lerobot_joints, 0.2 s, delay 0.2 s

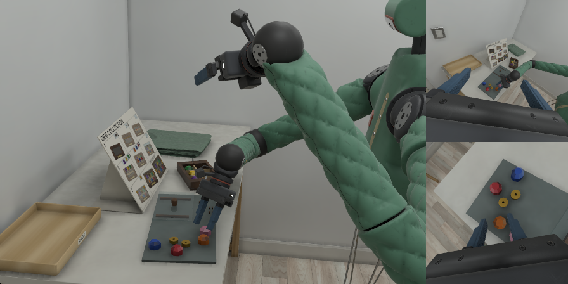R joints 57 20 -75 114 -135 79 33, 643 180 75, 30 40 -87, 80 -61 0, 44. L joints 20 69 25 120 -62 77 -16, 572 468 568, 50 -76 -41, -83 -56 2, 110. Torso joints 684. Base. Camera 478 1511 758, 10 -95 -30, -99 -12 3
{"right_j1.pos": 56.5, "right_j2.pos": 19.8, "right_j3.pos": -74.8, "right_j4.pos": 114.2, "right_j5.pos": -135.0, "right_j6.pos": 79.0, "right_j7.pos": 33.1, "right_grip.pos": 40, "left_j1.pos": 20.1, "left_j2.pos": 69.2, "left_j3.pos": 25.4, "left_j4.pos": 119.9, "left_j5.pos": -61.8, "left_j6.pos": 77.4, "left_j7.pos": -15.5, "left_grip.pos": 100, "t1.pos": 683.7, "forward.pos": 0.0, "left.pos": 0.0, "turn_left.pos": 0.0}

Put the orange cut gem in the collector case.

{"right_j1.pos": 55.8, "right_j2.pos": 20.0, "right_j3.pos": -75.3, "right_j4.pos": 113.6, "right_j5.pos": -135.8, "right_j6.pos": 78.0, "right_j7.pos": 32.8, "right_grip.pos": 40, "left_j1.pos": 20.1, "left_j2.pos": 69.2, "left_j3.pos": 25.3, "left_j4.pos": 119.9, "left_j5.pos": -61.8, "left_j6.pos": 77.4, "left_j7.pos": -15.5, "left_grip.pos": 100, "t1.pos": 683.6, "forward.pos": 0.0, "left.pos": 0.0, "turn_left.pos": 0.0}
